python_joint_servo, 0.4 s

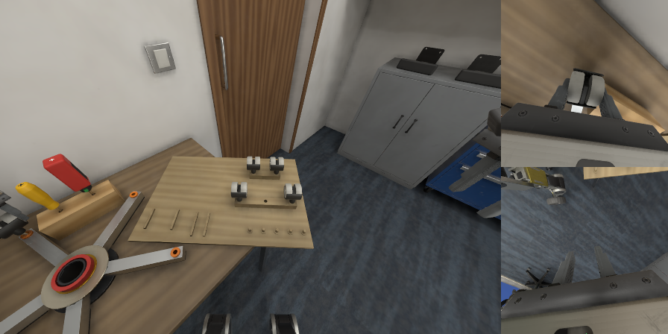R joints 102 93 -77 131 -74 109 -56, 271 -359 302, 0 0 -100, 99 11 0, 37. L joints 61 84 -83 57 -81 71 37, 322 667 84, -1 0 -100, 91 -41 -1, 49. Torso joints 432. Base. Head 0 46. Camera 120 0 527, 69 0 -72, 0 -100 0
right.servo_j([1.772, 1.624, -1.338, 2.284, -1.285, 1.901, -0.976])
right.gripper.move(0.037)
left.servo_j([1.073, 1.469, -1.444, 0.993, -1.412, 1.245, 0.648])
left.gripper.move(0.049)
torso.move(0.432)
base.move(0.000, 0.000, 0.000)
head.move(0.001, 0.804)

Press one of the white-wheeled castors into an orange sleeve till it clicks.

left.servo_j([1.067, 1.465, -1.446, 0.989, -1.410, 1.237, 0.647])
left.gripper.move(0.039)
